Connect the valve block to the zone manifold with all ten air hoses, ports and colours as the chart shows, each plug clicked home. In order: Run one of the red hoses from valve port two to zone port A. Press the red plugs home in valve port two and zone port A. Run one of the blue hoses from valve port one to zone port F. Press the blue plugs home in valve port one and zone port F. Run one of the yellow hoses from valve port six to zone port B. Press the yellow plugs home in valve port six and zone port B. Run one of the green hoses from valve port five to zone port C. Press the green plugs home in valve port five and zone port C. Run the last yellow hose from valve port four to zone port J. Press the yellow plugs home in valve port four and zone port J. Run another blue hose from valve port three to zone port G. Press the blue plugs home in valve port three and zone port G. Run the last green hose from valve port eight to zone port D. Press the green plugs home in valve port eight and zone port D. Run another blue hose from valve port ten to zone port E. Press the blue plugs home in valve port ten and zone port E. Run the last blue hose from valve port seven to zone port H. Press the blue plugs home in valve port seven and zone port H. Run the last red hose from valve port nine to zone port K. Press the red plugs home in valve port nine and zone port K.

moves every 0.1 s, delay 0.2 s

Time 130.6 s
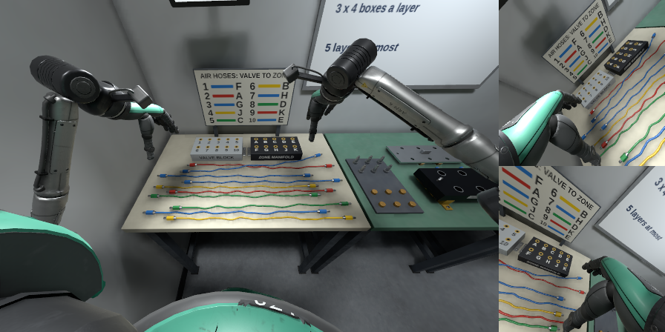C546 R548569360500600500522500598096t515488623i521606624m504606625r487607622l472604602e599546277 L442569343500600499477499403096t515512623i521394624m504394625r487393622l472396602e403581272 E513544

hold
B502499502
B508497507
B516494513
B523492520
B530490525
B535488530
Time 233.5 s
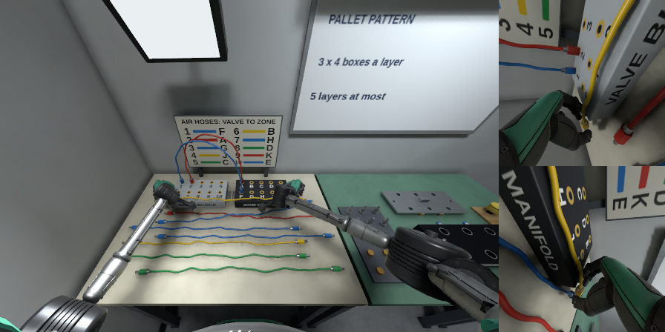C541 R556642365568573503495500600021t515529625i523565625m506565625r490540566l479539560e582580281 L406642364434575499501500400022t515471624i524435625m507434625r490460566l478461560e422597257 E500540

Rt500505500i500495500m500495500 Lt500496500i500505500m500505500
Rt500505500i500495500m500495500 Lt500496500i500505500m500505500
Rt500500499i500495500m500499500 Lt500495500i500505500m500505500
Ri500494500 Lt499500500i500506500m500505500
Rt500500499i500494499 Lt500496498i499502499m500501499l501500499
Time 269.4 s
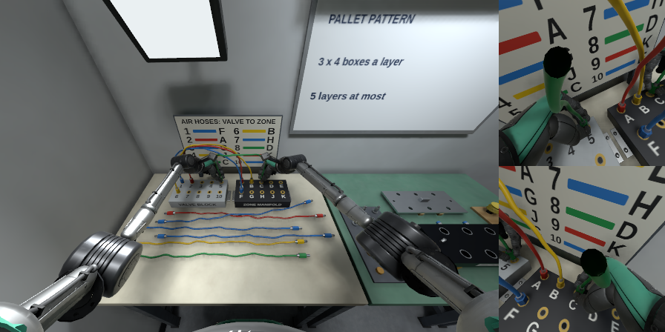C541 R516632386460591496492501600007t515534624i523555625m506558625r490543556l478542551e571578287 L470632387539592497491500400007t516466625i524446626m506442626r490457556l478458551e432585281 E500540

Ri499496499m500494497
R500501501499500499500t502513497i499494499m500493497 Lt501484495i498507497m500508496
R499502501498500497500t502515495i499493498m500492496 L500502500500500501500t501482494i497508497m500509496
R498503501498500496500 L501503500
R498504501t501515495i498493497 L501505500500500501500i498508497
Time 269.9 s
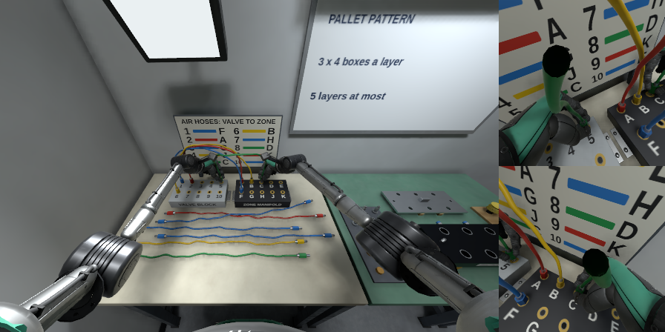C541 R516632387461592495492502600007t516535624i524555625m507558625r490543556l478542551e571578288 L470632387538592497491500400006t516466625i524446626m506442626r490457556l478458551e432585281 E500540

R499506500499500498500m499492497 L501507500500500501500
R500508500 L500508500
R500509500 L500508500
L500506500
hold
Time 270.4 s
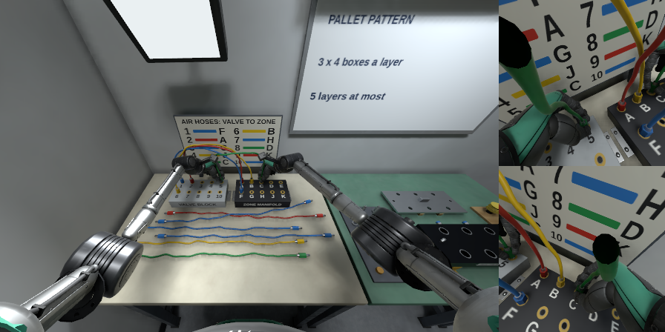C540 R515634387464593494492503600007t516535624i523555625m507558625r490543556l478542551e569577289 L470633387538593497491501400006t516465625i524446626m507442626r490457556l478458551e433585282 E500540

hold
R500501501500500500500 L500501501500500500500
hold
hold
hold
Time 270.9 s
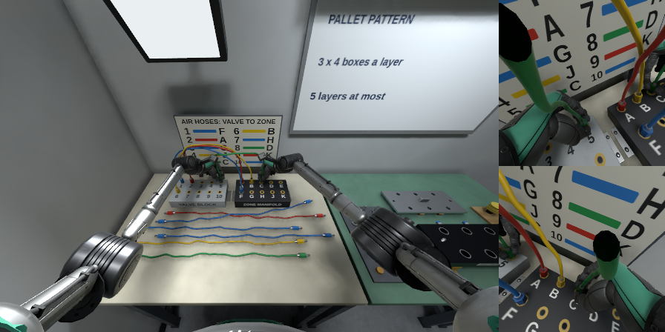C541 R515634387464593494492503600007t516535624i523555625m507558625r490543556l478542551e569577289 L470633387538593498491501400006t516466625i524446626m507442626r490457556l478458551e433585281 E500540

hold
R500500501 L500500501
hold
Rt500515495i499494498
hold
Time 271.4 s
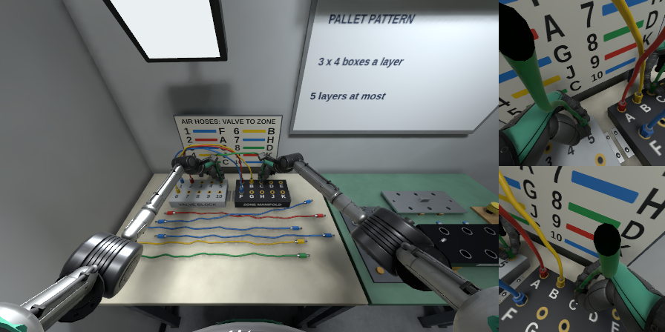C541 R515634387464593494492503600007t516534624i523555625m507558625r490543556l478542551e569577289 L470633387538593497491501400006t516465625i524446626m507442626r490457556l478458551e433585281 E500540

Rt500510497i499496499m500495498 Lt500488496i499505498m499506497
Rt500502499i500499499m500499499 Lt500497499i500501499m500502499
Rt500499500i500501500m500501500 Lt500501500i500499500m500499500
Rt500499500i500501500m500501500 Lt500501500i500498500m500498500
Rt500499500i499502500m500502500 Lt500502500i499498500m500498500
Rt500498500i500503500m500503500 Lt500502500i500497500m500497500
Rt500496500i500504500m500504500 Lt500506500i500492500m500495500r500501502l500501501
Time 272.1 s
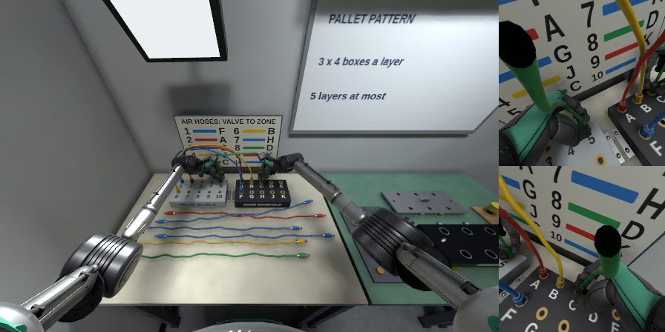C541 R515634387464593494492503600010t516532624i524556625m507559625r490543556l478542551e569577289 L470633387538593497491501400010t516468625i525444626m506441626r490457556l478458551e433585281 E500540

Lt500504500i500493500r500504503l501503503
Rt500499500i500504500r500499502l500499501 Lt499501500r500501505l500501504
Ri500504500r500497503 Lt499498499m500500499r500501504l500501503
R500499499500500499500t499501500r500498506l501498505 L500500499500500501500r500498505l500499504
R500499499501500496500r500500504l501499504 L501499499500500504500r500501505l501501504
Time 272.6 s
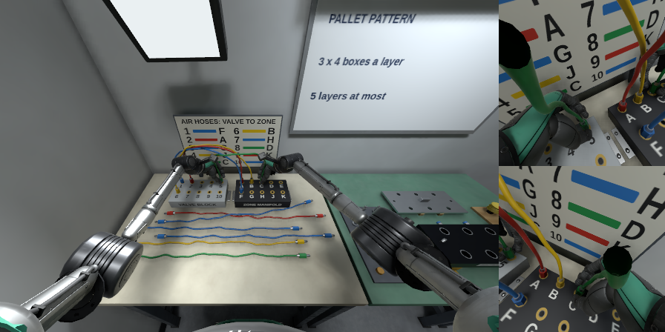C541 R515634387464593494492503600018t516529624i523561625m507563625r490542557l478541552e569577288 L470633387538593497491501400021t515472625i524436626m506436626r490459560l478460554e433585281 E500540

R500498499501500493500r500500503 L501498499499500507500l501501504
R500494500502500492500r500500502l500500502 L501493500500500510500r500501503
R500490501502500491500r500500502 L500491500500500511500
R500490500502500491500r500500502l500500502 L500490500500500510500
R499491500502500493500r500500502l500500502 L500492500500500507500
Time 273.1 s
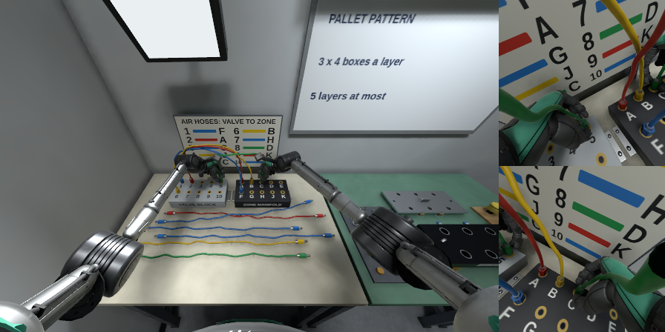C541 R516632387473596496492502600019t515529624i524563625m507563625r490541563l479540557e569576289 L470632387527596497491500400019t515470624i524436626m506436625r490460566l479461559e433584282 E500540

R500496500r500500502 L501495500500500504500
hold
Rr500499501l501500501
hold
Rt500504500i500497500m500496500 Lt500497500i500505500m500503500
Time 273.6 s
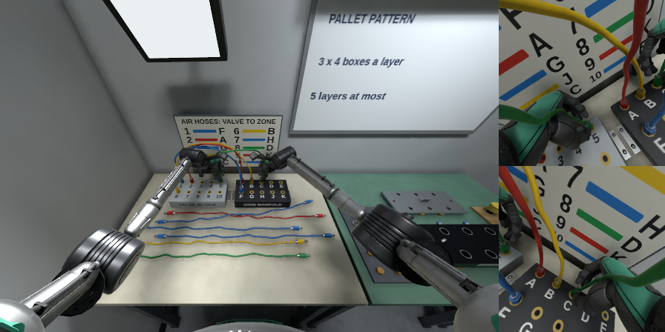C541 R516630387481598498492500600019t515529624i524563625m507563625r490540566l479539559e569575290 L470629387518598497491499400019t515470624i524436626m506436625r490460566l479461559e433584282 E500540

Rt500505500i500495500m500495500 Lt500496500i500506500m500504500
Rt500505500 Li500506499m500505500
Rt500499500i500495500m500495500 Lt500496500i500506499m500505500
Rt500499500i500495500m500495500 Lt500496500i500506500m500505500
Ri500495500m500495500 Lt500496500m500505500
Ri500495500m500501500 Lt500501500i499505500m500501500
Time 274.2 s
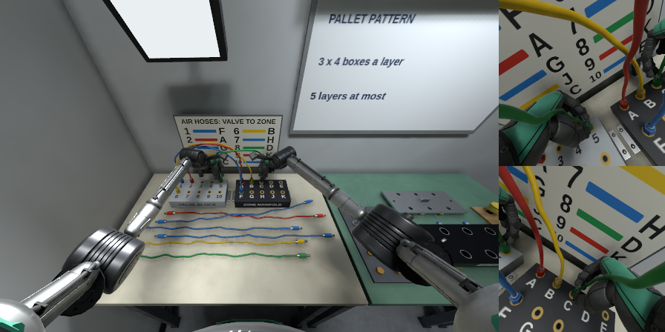C541 R516630387481598498492500600011t515532625i524558625m507558625r490540566l479539559e569575290 L470629387518598497491499400008t515466624i524444625m506442625r490460566l479461559e433584283 E500540

Ri500495500 Li499506500m500499500
Ri500495500 Lt500498499i499504499m500501499
R500500500t500504499i500497499m499499499 Lt501490497i499503498m500505498r500500499
Rt500509498i499497499m499495499r500500499l500500499 Li499502498r500500497l500500498
Rt501511497i499497498m499495498r500500497l500500497 Lt501489497i499501498l501500497
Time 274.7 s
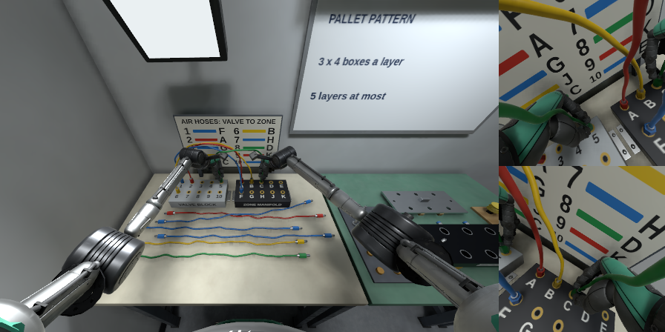C541 R516630387481598498492500600009t515531625i524552626m507558625r490540566l479539559e569575290 L470629387519598497491499400005t515467624i524450625m506444625r490460566l479461559e433584283 E500540

Rm500496499 Lt501488497i499502498m499505498r500500497
Rr500500497 Lt502487497i499504498r500500497l501499497
Ri499497499r500500497l500500498 Lt502487496i499505498m499506497r500500497
Rl500501498 Lt502487496m500507497r500500497l500500498
Rr500501498 Lt502486496i498506498r500500497l500500498
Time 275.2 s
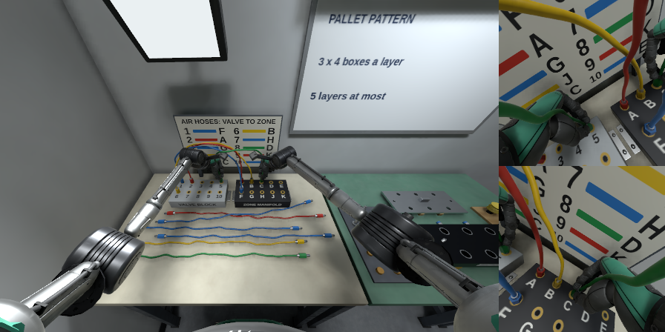C541 R516630387481598498492500600004t515534624i524551625m506555625r490540563l479539557e569575290 L470629387518598497491499400002t514464624i524449625m506444625r490460562l479461556e433584283 E500540

R500502500 L500502500m500508497l500500498
R500507500 L500507500t502484494i498507497m499509496r500499497l500499498
R500511499r500501500 L501511499t502482493i498509496m499510495
R500514499499499499500 L501514499l500499499
R500515499 L501516498i498508497r499499499l500499499
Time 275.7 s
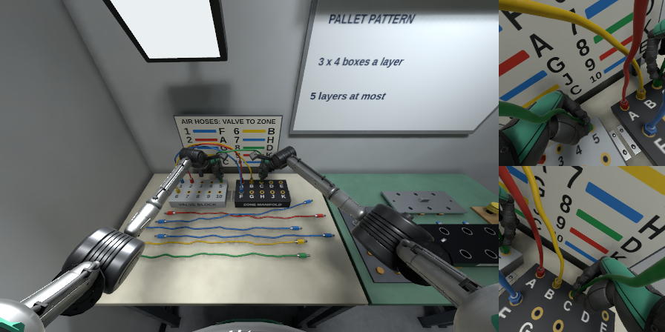C540 R516630388481598499492500600004t516534624i524551625m506555625r490541560l479540555e569575290 L470629387519598498491500400001t515463624i523449625m506444626r490459558l479460552e433584283 E500540

R501515499 L500516498t502483494
R501515498 L500516498
R502515498 L500516497m500511496r500498499
R502516498
L500513499
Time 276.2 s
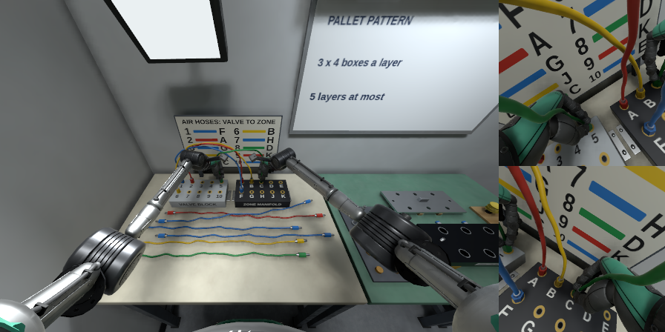C540 R515631387481598499491499600004t516535624i524551625m506556625r490541560l479540555e568576290 L470631387519598499491501400000t515462624i524450625m506443626r490458556l478459551e433584283 E500540

R501512499
R501513500 L500513500
hold
hold
R501508500 L500509500
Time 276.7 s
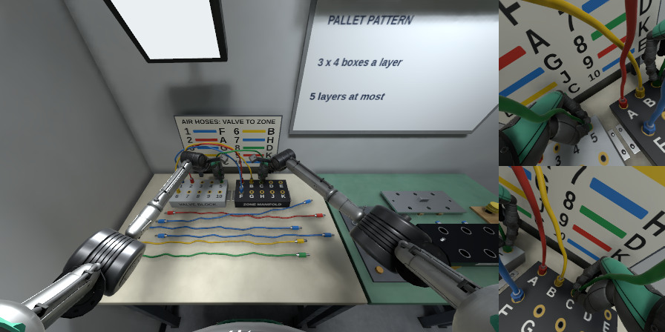C540 R515632388481598499491499600004t516535624i524551625m506556625r490541560l479540555e568576291 L470631388519598499491501400000t515462624i524450625m506443626r490457556l478459551e434584284 E500540

R501504501 L500504500t501487496i498505498m500509497
R501500501 L500500501t501490497i498504498m500508497
R501496501r500500499 L500496500t501491497i499503498m500507497
R501495500l500500499 L500495500t501492498i499503499
Rt499504499i499498499m500497499 Lt501494499i499502500m499505498r500501501l500500501
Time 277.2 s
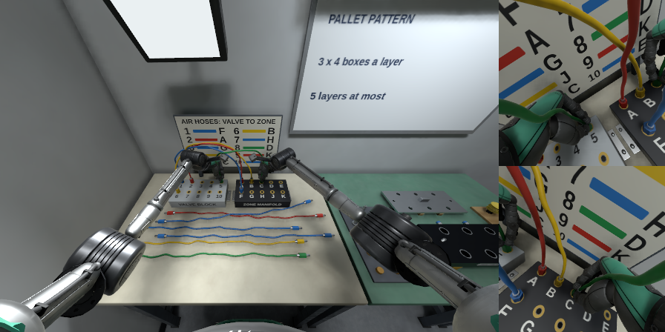C541 R516631387481598498491501600004t516535624i524551625m506556625r490541560l479540555e569576289 L470631386518598497491499400001t515463624i524450625m507443626r490457556l478459551e434584282 E500540

L500496500t501495499r500501502l500500502
Li499502499r500501503l501501502
Rr500500501l501500501 Lt501494498i499503499m500506498r500501503l501501502
hold
hold
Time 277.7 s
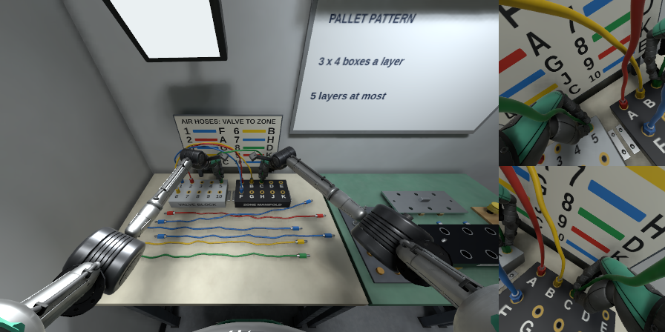C541 R516630387482598497491501600003t515535624i524551625m506555626r490541559l478540554e569575289 L470630386518598497491499400002t515464625i524450626m506444626r490458558l478459553e434584282 E500540

L500497500
Rm500498499 Lm500505498r500500501l500500501
hold
Rt500503500
hold
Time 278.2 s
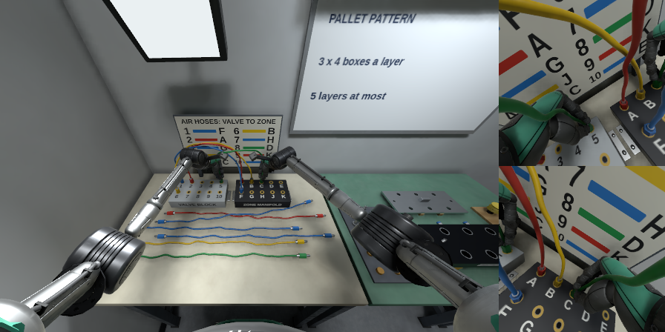C541 R516630387482598497491501600003t515535624i524551625m506555625r490541560l479540555e569575289 L470629387519598497491499400000t515464625i523450626m507446626r490458561l478460555e434584282 E500540

R501497500t500502500i500499500m500499499r499500501l500500501 L498498499t500496499i500501499m500502499r500501501l501500501
R504496500t500500499i500504500m500503499r500500502l500500502 L496496500t500500499i501495500m500497499r500500502l500500502
R509492500t500497500i502511501m500507500r500499505 L492493500t500505500i500494499m500492499r500500502l500500503
R513489499t500495500i501509500m500508501l500500502 L487488499t500507500i501485501m500490500r500500502
R514487492500500499500i499509500 L485486492500500502500i499489500r500500502
R512487482500500497500i499504499l500500502 L488486482500500503500t500504500i499492500r500500502l500500501
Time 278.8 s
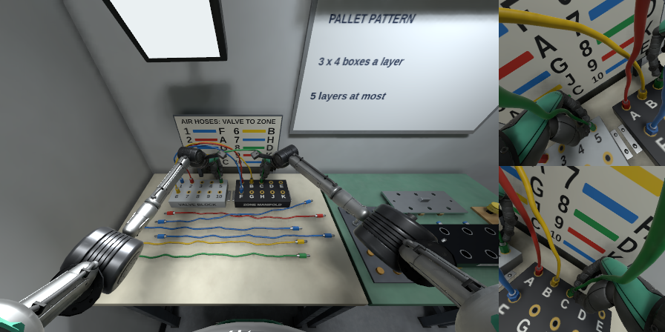C541 R519627387481598498491501600013t515533624i525560626m506561625r490540565l479540557e572575289 L467627387518598497491499400011t515467624i524443625m507440625r490459563l478460558e431583282 E500540

R508489469500500496500i499502500 L492489468500500504500t500501500i499499499r500500502
R504492456500500496500l500499501e531509479 L496492455500500504500i500501500
R502495447500500496500e532509476 L499496447500500504500r500501501l501501501
R500497443499500495500e529508475 L500498443499500504500r500501501
R501500446499500496500l500499501 L496501445499500504500
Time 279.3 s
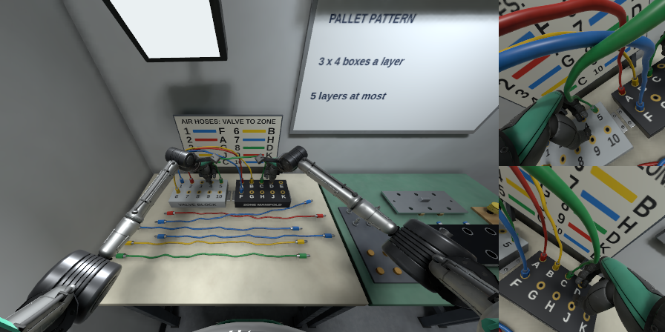C541 R523622369488599499492500600018t515530624i524563626m506563626r490540566l478540559e586579280 L463621369512599499492500400018t515470624i523436625m507437625r490459565l478460559e421590269 E500540

R503503451499500496500 L488503451499500504500
R505507460 L477506460499500503500
R508510469499501498500 L464510469499499502500
R511512476 L454513475499498501500
R512513480499501499500 L450513479499498501500
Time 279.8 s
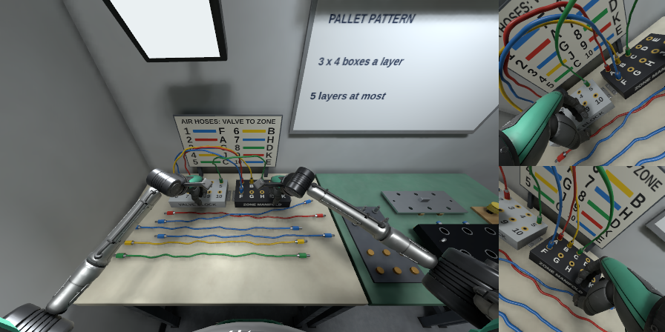C541 R526624346493600499493501600018t515530624i524563626m506563626r490540566l478539560e597582268 L453623346506600499493499400018t515470624i523437625m507437625r490460566l479461559e408593249 E500540

R513514481499501499500 L449513480499498501500
R514514481 L448513481
R514513481500501499500 L448513481500498501500
R513513482500501499500 L448513481500498501500
R510510486500501499500 L460510485500498501500
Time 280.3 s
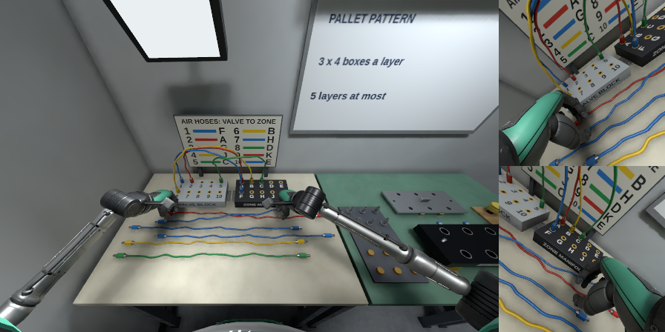C541 R533631336495600498494502600018t515530624i524563626m506563626r490540566l478539560e604581259 L426630336505600499496499400018t515470624i523437626m507437625r490460566l479461559e395585232 E500540

R505505493 L479505493e491489491
Le496495499
hold
hold
hold
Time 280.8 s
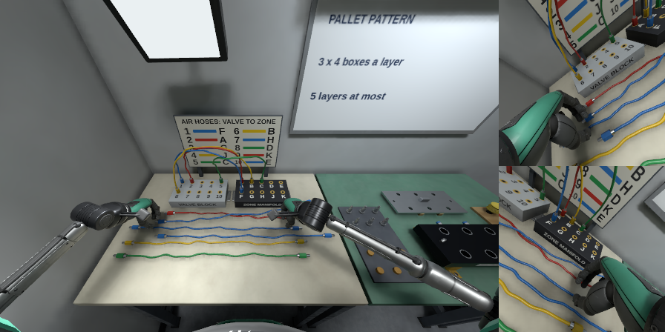C541 R535634332496600498495502600018t515530624i524563626m506563626r490540566l478539560e606581256 L416633332504600499498499400018t515470624i523437625m507437625r490460566l479461559e391580226 E500540

hold
L500501499
R500500500 L500501499
hold
hold
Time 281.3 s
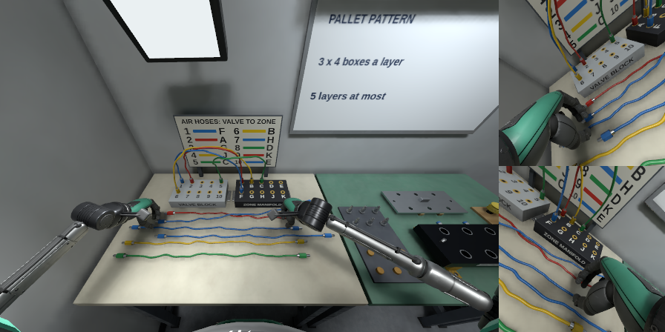C541 R535634332496600498495502600018t515530624i524563626m506563626r490540566l478539560e606581256 L416634332504600499498499400018t515470624i523437625m507437625r490460566l479461559e391580226 E500540

hold
Le510511498
Le521522496
Le528526496
Le529525498
Le530523499
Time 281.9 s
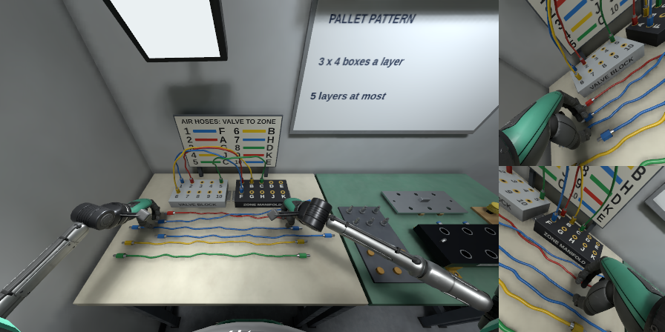C541 R535634332496600498495502600018t515530624i524563626m506563626r490540566l478539560e607581256 L416633332505600499498499400018t515470624i523437626m507437625r490460566l479461559e398587225 E500540

L500501499e531522501
Le522514501
hold
hold
hold
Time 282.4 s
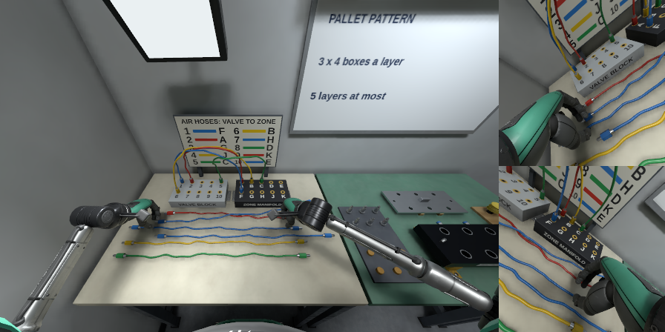C541 R535634332496600498495502600018t515530624i524563626m506563626r490540566l478539560e606581256 L416634332504600499498499400018t515470624i523437626m507437625r490460566l479461559e410596225 E500540

R506505493 L481504494499499501500
R511510487500501499500e510494491 L464507488
R510509487 L463507487
R506506491 L475505491500499500500
L488503496
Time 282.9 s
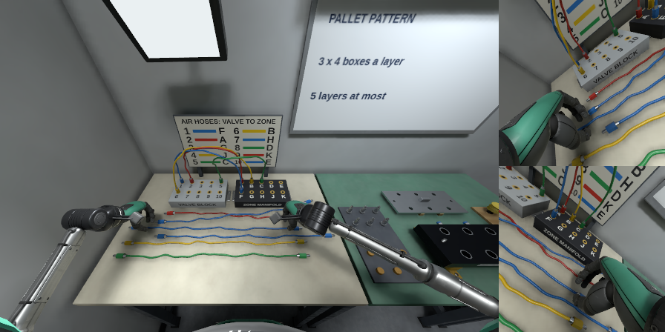C541 R538637329496600498496502600018t515530624i524563626m506563626r490540566l478539560e609579253 L405636328504600498499498400018t515470624i523437625m507437625r490460566l479461559e406593221 E500540

L496501499
hold
hold
hold
hold
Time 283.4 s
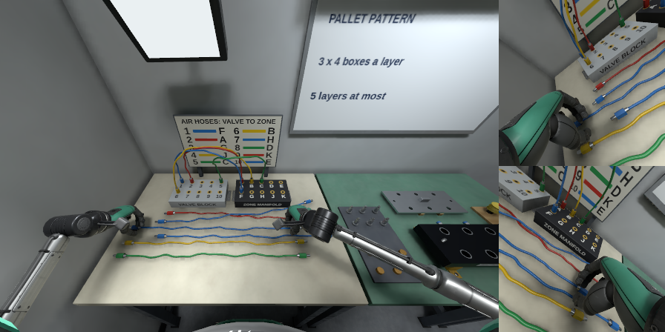C541 R539637328496600498496502600018t515530624i524563626m506563626r490540566l478539560e610579252 L402637327504600498500498400018t515470624i523437626m507437625r490460566l479461559e406593220 E500540

R500504491 L500505492
R500509484500499500500 L501511484
R500515480 L502516481
R500517483500499500500 L502518484
R500518490 L501519490
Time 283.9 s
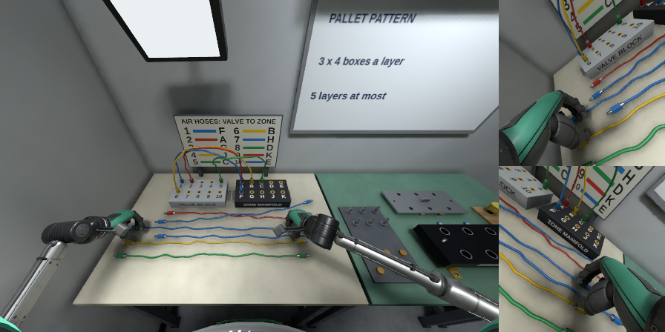C541 R539641323496600498495502600018t515530624i524563626m506563626r490540566l478539560e611579249 L402641322504600498500498400018t515470624i523437625m507437625r490460566l479461559e407593215 E500540

R500516497 L500517496
R500512500 L499512500
R500507500 L500507501
R500504499 L500503500
Rm500502500
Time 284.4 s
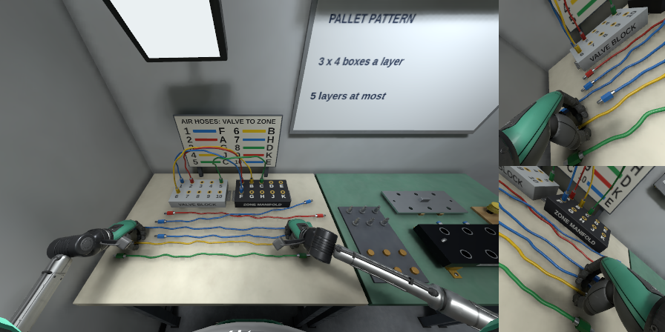C541 R539647320496600499495501600017t515530624i523563625m506562625r490540566l478539560e610580247 L402648320504600498500498400018t515470624i523437625m507437625r490460566l479461559e409593213 E500540

hold
Rm500502501 Lm499499501
Rt500502500i500498500m500499501 Lt500497500i500503500m499502500
Rt500504500i500495500m500496501 Lt500495500i500505500m500504500
Rt500505500 Lm500504500
Rt500505500i500495500m500495500 Lt500495500i500506500m500504500
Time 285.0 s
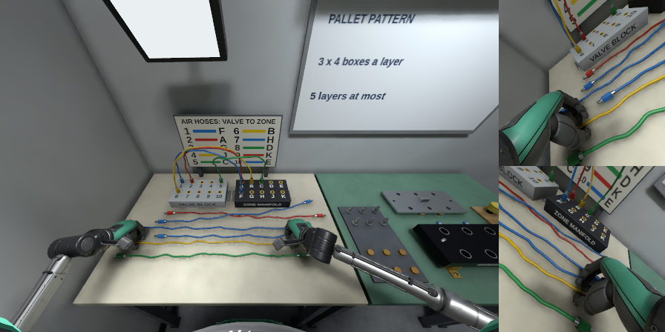C541 R539647320496600499495501600015t515531624i523561625m506562625r490540566l478539560e610581247 L402647320503600499500499400014t515468624i524438626m506439625r490460566l479461559e409593214 E500540

Rt500504500i500495500m500495500 Lt500496500i500506500m500504500
Rt500505500i500495500m500495500 Lt500496500i500506500m500505500
Rt501505500i500494500m500495500 Lt500496500i500507499m500505500
Rt501506500i500494500m500495500 Lt500495500i500507499m500505500
Rt501507499i500493499m500495500 Lt500494500i500507499m500505500
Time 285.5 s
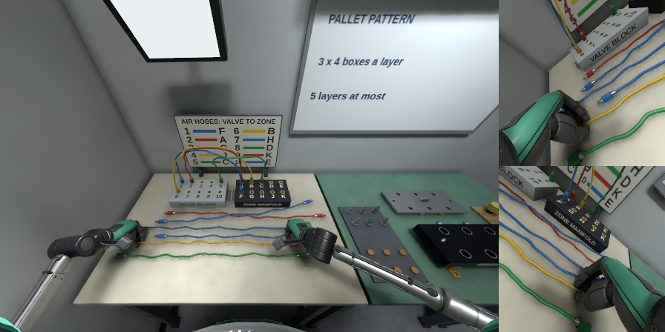C541 R539647320496600499495501600004t514536625i524554626m506555625r490540566l478539560e610581247 L402647320503600499500499400003t515463625i524445626m506445626r490460566l479461559e409593214 E500540

Rt500507499i500493498m500494499 Lt500498499i499507498m500506499
R501505499t500505498m500494499 Lm500507499
Rt500509498i499496499m500498499 Li498504499m500507499
Rt501514496i497494498m499496498r500500499l501501499 Lt500489498i498504499m500502499
Rt501518495i497493498m499494497r500500497l501501497 Lt501483496i498506498m499503497r500500497l500500498
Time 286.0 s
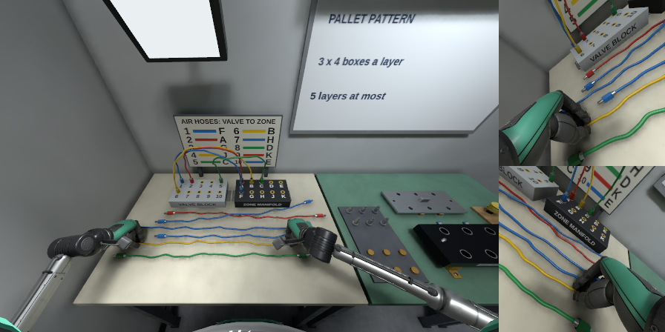C541 R539647321496600499495501600002t515534626i525550626m507552626r490540566l478539560e610581247 L402647320503600499500499400002t515467626i525449626m507450626r490460566l479461559e409593214 E500540

Lt501481495i498507498m499503497
Rr500500497l501500497 Lm499505497r500500497l501500497
Ri497492497r500500497l500500498 Lr500500497l501499497
Rl500500498 Lr500500497
Rr500500497l500500498 Lr500500497l500500498
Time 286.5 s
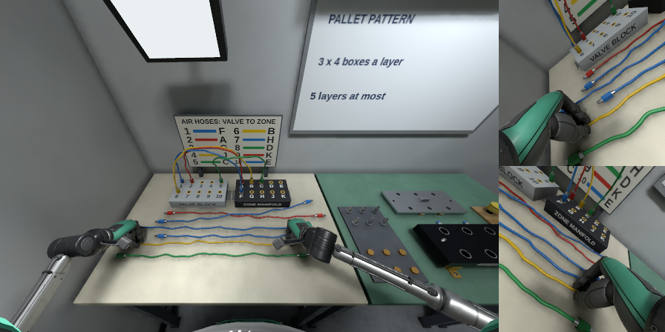C541 R539647321496600499495501600002t515535626i525551626m507553626r490540562l479540556e610581247 L402647320503600498500498400001t515465626i524450626m506448626r490460563l479461556e409593214 E500540

Rr500500497l500501498 Lr500500497l500500498
Rl500501498 Ll500500498
Rr500501498l500501498 Lr500499497l500499498
R501501499l500501498 L501499500l500499498
R500495500r499501499 L501493501
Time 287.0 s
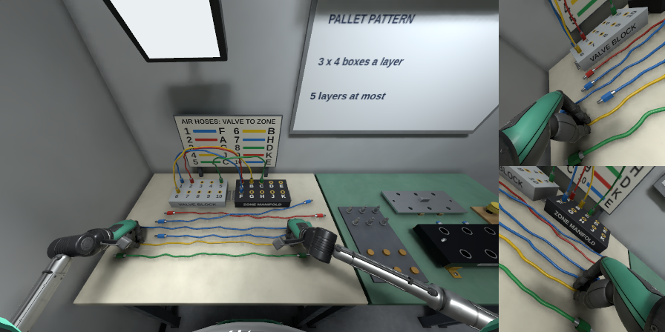C541 R539647321496600499495501600002t515535626i525552626m507553626r491540558l479541553e610581247 L402647320503600498500498400001t515465626i524450626m506448626r491460558l479460553e409593214 E500540

R501486505r499501499 L503484506r499499499l500499499
R502477512 L505477513l500499499
R505474524500501499500r500501499 L507474525501501501500r499499499
R508474535r500501499 L509474535r500498499
R510475544500502500500e495494524 L511476544501500500500
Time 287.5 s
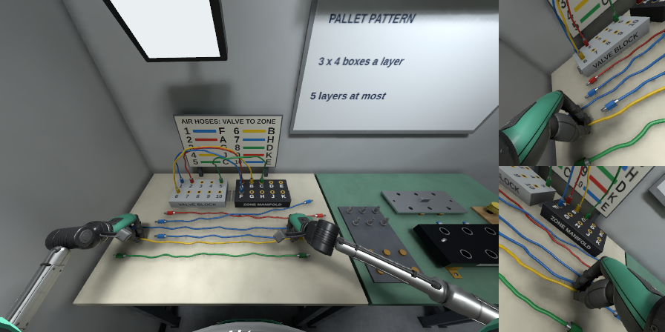C541 R540639325497600498495502600002t515536626i525552626m507553626r490542557l478541551e611579250 L404639325503600498499499400001t515464626i524450626m506448626r490458556l478458551e407593218 E500540

R511477547501502500500r500501499 L511478548
R511480548 L512480549501500501500
R511484548501502499500 L512483547502500501500e508500547
R511493546 L512493544
R510503542502502499500 L510504539
